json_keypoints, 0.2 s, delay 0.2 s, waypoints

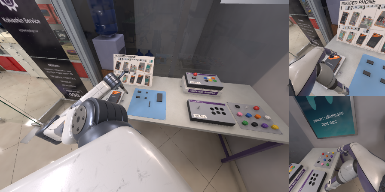R 529 -133 417, 58 58 -57, 73 -68 7, 96, tips 15 -12 123, 21 106 124, 4 106 125, -13 107 122, -28 104 102. L 248 619 186, 40 5 -91, 14 -99 1, 96, tips 15 12 123, 24 -106 124, 6 -106 125, -10 -40 67, -21 -39 60. Base. Head 57 46. Camera 93 68 672, 37 58 -72, 84 -54 0
{"right": {"points": [458.5, -202.6, 485.7, 486.1, -94.2, 413.3, 571.2, -172.7, 421.0], "thumb": [14.9, -12.0, 123.1], "index": [21.1, 105.6, 124.2], "middle": [3.9, 106.3, 125.3], "ring": [-12.5, 106.7, 121.6], "little": [-28.2, 104.4, 102.2]}, "left": {"points": [199.7, 613.1, 296.0, 256.3, 561.8, 186.8, 239.9, 676.6, 186.0], "thumb": [15.3, 12.3, 122.9], "index": [23.5, -106.0, 124.2], "middle": [6.4, -106.2, 125.3], "ring": [-9.7, -40.3, 66.6], "little": [-21.3, -39.1, 59.8]}, "base": [0.0, 0.0, 0.000], "head": [1.002, 0.804]}

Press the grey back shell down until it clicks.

{"right": {"points": [458.6, -202.6, 485.0, 486.2, -94.2, 412.6, 571.2, -172.8, 420.3]}, "left": {"points": [231.5, 590.0, 314.9, 284.3, 502.2, 229.7, 331.4, 608.2, 228.6], "thumb": [15.4, 11.7, 123.0], "index": [23.5, -105.5, 124.7], "middle": [6.4, -106.3, 125.6], "ring": [-9.6, -40.5, 66.2], "little": [-20.9, -39.1, 60.2]}, "base": [0.3, 0.2, -0.001]}
